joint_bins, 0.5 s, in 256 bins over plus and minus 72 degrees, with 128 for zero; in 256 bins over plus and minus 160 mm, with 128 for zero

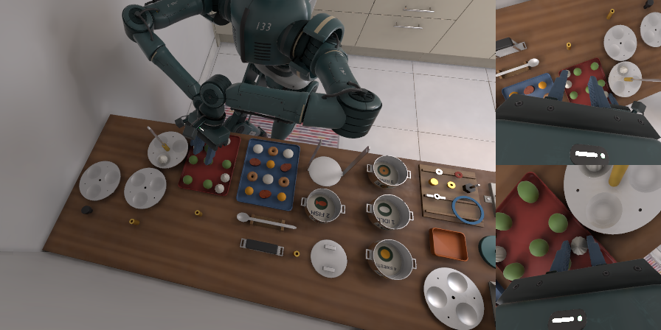R joints 100 8 -121 104 -120 64 109, 467 6 29, 50 0 -87, 0 -100 0, 32. L joints 118 44 -104 112 -97 76 68, 510 169 245, 50 0 -87, -1 -100 0, 40. Torso joints 345. Base. Camera 596 476 833, -24 -29 -93, -68 73 -6

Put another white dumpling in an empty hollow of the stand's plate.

138 134 131 138 135 129 124 70 128 128 128 128 128 128 128 92 127 128 128 128
